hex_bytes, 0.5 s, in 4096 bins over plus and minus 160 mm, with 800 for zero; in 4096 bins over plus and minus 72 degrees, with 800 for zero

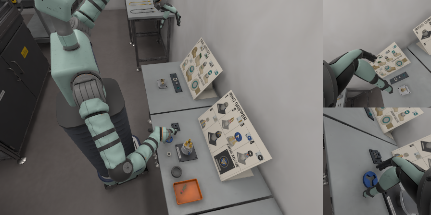R 67 936 513, 0 100 0, 70 0 72, 75, tips 13 -4 104, 17 82 106, 3 84 105. L 53 415 877, 0 100 0, -92 0 -39, 81, tips 13 10 103, 18 -89 104, 3 -90 105. Base. Camera 960, 2 78 63, 100 -2 0

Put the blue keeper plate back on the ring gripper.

8037FD8908008037F14958038868027FF7D88017FF7CD7FD800800800800800800000800800800800800800800800800800800800
